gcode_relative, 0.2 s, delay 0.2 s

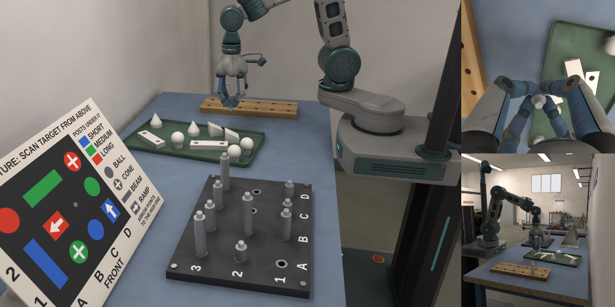R 522 -31 110, 1 0 -100, 68 73 0, 16, tips 0 -16 157, 18 0 157, 0 18 157, -17 0 157. Base. Camera 296 1174 571, 16 -87 -47, -98 -18 0

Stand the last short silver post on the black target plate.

G91 G1 X-17.3 Y51.9 Z3.4 A0.1 B0.1 C7.3 S1.1
